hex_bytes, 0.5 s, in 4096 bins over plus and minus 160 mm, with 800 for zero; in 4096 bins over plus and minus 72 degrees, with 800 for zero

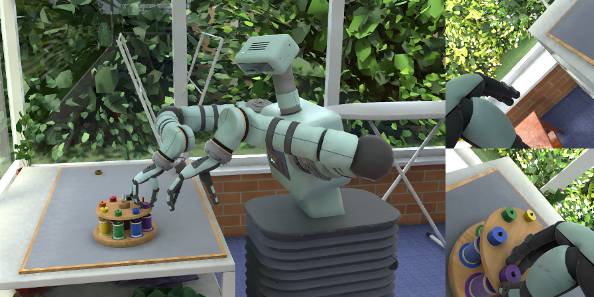R -216 527 1406, 0 100 0, -99 0 -15, 17, tips 12 22 105, 21 52 106, 5 52 105. L -65 422 1128, 0 100 0, 97 0 23, 81, tips 13 10 103, 18 -89 104, 3 -90 105. Base. Camera 634, 0 25 97, 100 0 0

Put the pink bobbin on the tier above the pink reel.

62E85D65D8027FD8CFA0180B7CC8017F685C80180085E8027FC800801800800800000800800800800800800800800800800800800
